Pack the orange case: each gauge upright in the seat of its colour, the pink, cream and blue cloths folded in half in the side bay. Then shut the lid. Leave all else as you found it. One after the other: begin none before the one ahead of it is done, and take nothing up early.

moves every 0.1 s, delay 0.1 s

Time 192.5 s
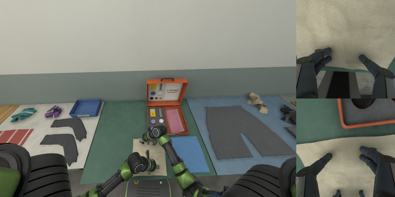C547 R500705319501600500600499502067t500458645i512542646m488542646e556655243 L501704277499600501600501502067t500542645i512458647m488458646e416647224

R501504499 L499505499t500502500
R501503499499500500500t500498501 L499503499
L499503499499500500500
Ri500499501
Lt500503501
Rt500498500
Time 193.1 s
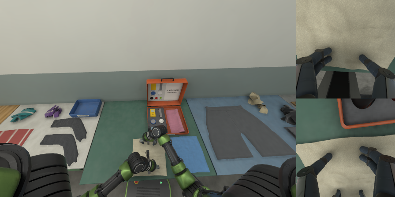C547 R500704319500600500600500502067t500458646i512542646m488542646e556655243 L501704277499600500600501502067t500542645i512458646m488458646e416647224

hold
Rt500498500
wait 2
Rt500504500i500495500m500495500 Lt500496500i500505500m500505500
Rt500505500 Lt500495500
R500503499 L500503499500500500500
Rm500495500
Rt500501500m500495500 Lt500500499i500505500m500505500
Ri500499500m500495500 Li500501500m500501500
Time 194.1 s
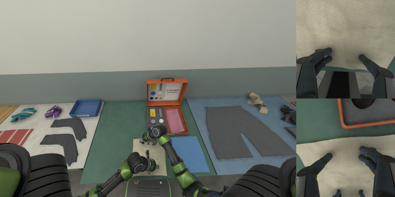C547 R500704319501600500600499502065t500458646i512542647m488539647e556655243 L501704277500600500600500502065t500542645i512459646m488459646e416647224

Rm500495500 Lt500490499i500507500m500507500
Lt500481497i500514498m500514498
Lt500474495i500521497m500521497
Rt500504500i500497500m500497500 Lt500477494i500522496m500522496
Rt500514498i500489499m500489499 Lt500483495i500520496m500520496
Rt500523496i500482498m500482497 Lt500488497i500517497m500515497
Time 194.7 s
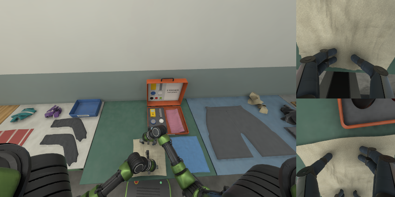C547 R500704319501600500600499502065t500458645i512542647m488538647e556655243 L501705277499600500600501502020t500515640i512477644m488478643e416647224

R500500500t500526494i500479497m500479496 L500500500500500500500t500509507i500496504m500496504
Rt500521494i500480496m500478495 Lt500508507i500496504m500496504
Rt500516495i500482496m500482496 Lt500506506i500498504m500497504
Rt500511497i500486497m500486497 Lt500500502m500501502
Rt500509498i500490498m500489498 L500502499t500499501i500502501m500502501
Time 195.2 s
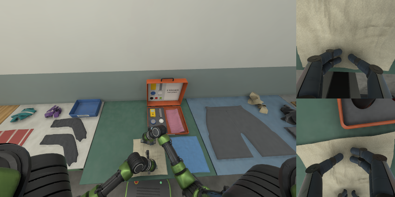C547 R500704319501600500600499502011t500488639i512517643m488514642e556655243 L501704277500600500600500502014t500514644i512483645m488483645e416647223

Rt500507499i500492499m500492499 Lt500497501i500504501m500504501
Rt500506499i500493499m500493499 Li500504500
Rt500489508i500507505m500508506 Lt500496500i500505500m500505500
Rt500490508i500506506m500506506 Lt500499500i500506500m500504500
Rt500493506i500504504m500504504 Li500506500m500502499
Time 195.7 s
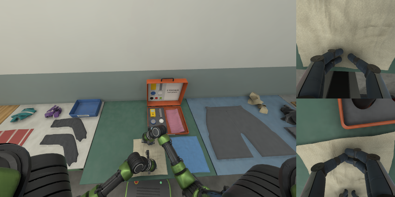C547 R500704319501600500600499502000t500495639i512507642m488506642e556655243 L501704277500600500600500502011t500513646i512487647m488484647e416647224

Rt500500502i500499501m500498501 Li500506500
Rt500503501i500496501m500496501 Li500506499
Rt500504500m500496500 Lt500495498i500505498m500504499
Rt500504500i500496500m500495500 Lt500486494i500512495m500511496
Rt500505500i500494499m500494499 Lt500479489i500518491m500516493
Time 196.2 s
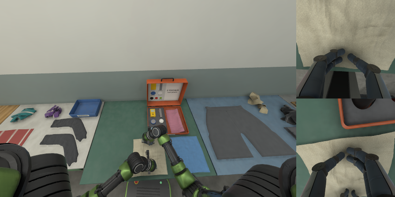C547 R500704319501600500600499502000t500491645i512510647m488507647e556655243 L501704277499600500600501502005t500511645i512490647m488487646e416647224

Rt500504500i500494499m500495500 Lt500481489i500518491m500515493
Rt500504500i500494499m500495500 Lt500487492i500514493
R501500499t500505500i500495500 L501499500t500510506i500496503m500493504
R501498499500499500500i500495500 L502497500t500506506i500500503m500497504
R501496499t500506497i500496498m500494497 L503495500500499500500m500498503
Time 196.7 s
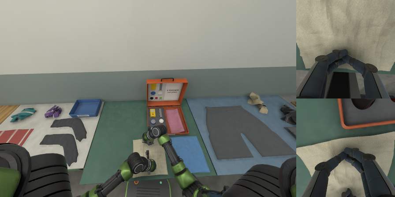C547 R500704319501600500600499502000t500495647i512505647m488504648e556655243 L501705277499600500600501502000t500504642i512496645m488493644e416647224

R500494499501498500500t500515492i500489495m500487494 L503493500500498500500t500499502i500503501m500502501
R500493499t500523486i500483491m500481490 L503492500500498499500t500496500i500504500m500504500
R500494499t500524485i500482490m500480489 L502492499t500495500m500505500
R500495499500499500500t500522486 L502494499m500505500
Rt500496501i500502501m500503500 Lm500505500
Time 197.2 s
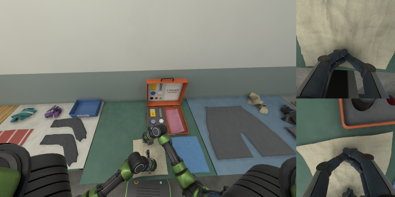C547 R500702319501600500600499504000t500499644i512502646m488501647e556655243 L502702277500600500600500504000t500505646i512497648m488495647e416647224

R500498499 Lt500500499i500499499m500501500
hold
Rt500502499i500499499m500499499 Lt500500499m500500499
Rt500503499i500498499m500498499
Rt500502499i500499499m500499499 Lt500499499i500501499m500501499
Rt500499500i500501500m500501500 Lt500500499i500500499m500500499
Rt500482506i500518505m500518505 Lt500517504i500483504m500483504
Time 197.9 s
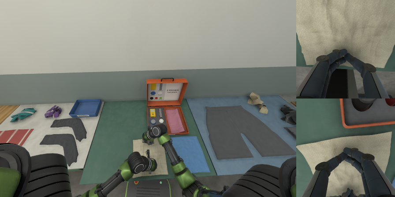C547 R500701319501600500600499505000t500496645i512504647m488503647e556655243 L502701277500600500600500504000t500505646i512496647m488495647e416648224

Rt500457506i500544506m500544506 Lt500543506i500456505m500462506
Rt500442501i500559500m500559500 Lt500553502i500438500m500444502
Rt500452496i500548496m500548496 Lt500548496m500455498
Rt500469494i500531494m500531494 Lt500531494i500470494m500468494
Li500488496m500483495
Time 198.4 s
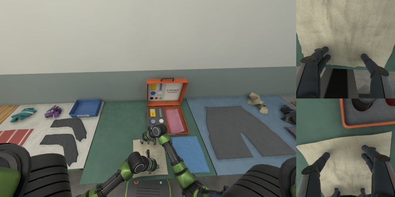C547 R500701319501600500600499505096t500443649i512556651m488556651e556655243 L502701277500600500600500504095t500556650i512441651m488446652e416648224

hold
Ri500502499 Lt500502499
hold
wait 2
L500500499500499500500
R500503499500499500500 L501504499
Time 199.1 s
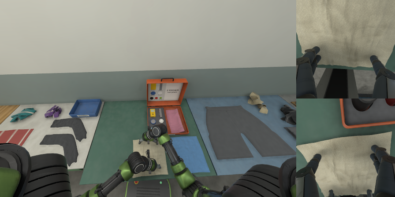C547 R500701319501600500600499505124t500429646i512570647m488570647e556655243 L502701277500600500600500504125t500572646i512429647m488430647e416648224

R501507499 L502507498500498500500
R501509499500498499500 L502509498500498501500
R501509499 L502508498
R500507499 L501507499
R500505499 L501505499
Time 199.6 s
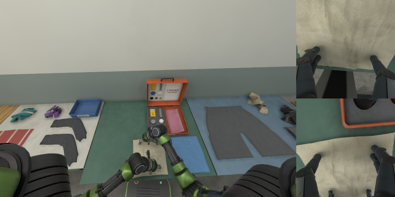C547 R500704319501600500600499507124t500429646i512570647m488570647e556655243 L503704276499600500600501506125t500572646i512429647m488430647e416648225

R500504499 L500504499
L500505499
Rt500499500 L500504499
R501502499 L500503499
Li500501500
Rt500498500 L499502499
Rm500500499 Lt500502499
Rt500498499 Li500502501
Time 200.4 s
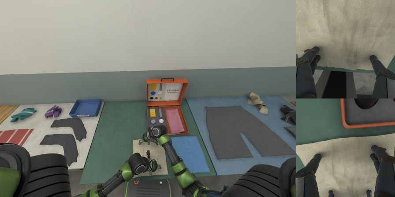C547 R500705319501600500600499507124t500429646i512570647m488570647e556655243 L503705277500600500600500506125t500571646i512429646m488429646e416648225

R500503499 Lm500501500
Lt500502500
hold
hold
Rt500504500i500495500m500494501 Lt500496500i500506500m500506500
Rt500512500i500488500m500487501 Lt500489500i500512500m500513500
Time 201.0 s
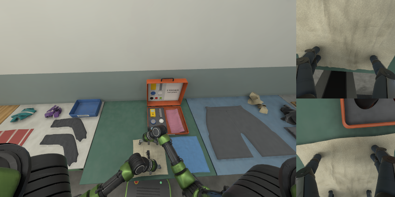C547 R500705319500600500600500507124t500429645i512571647m488570646e556655243 L503704277500600500600500506124t500571646i512430647m488430646e416648225

Ri500488500m500487500 Lt500488500i500512500m500513500
Rt500513500i500487500m500487500 Lt500488500i500513500m500513500
Rt500513500i500488500m500488500 L500503500t500488500i500513500m500507500
Rt500506501i500496501m500496501 Lt500493501i500507501m500507501
Rt500510501i500493501m500493501 L500502500t500494501i500507501m500507501
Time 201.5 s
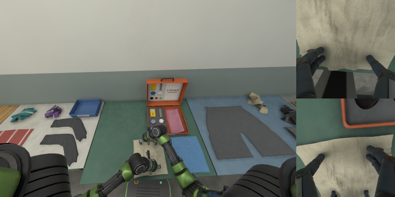C547 R500705319501600500600499507098t500441644i512556646m488557646e556655243 L503705277499600500600501507099t500559645i512442646m488442646e416648225

Rt500513501i500491501m500491501 Lt500494501i500507501
Lm500507501
R501503499t500511501i500491501m500491501 L500503499
Rt500510500i500491500m500491500 Lt500495500
Li500504501m500504501
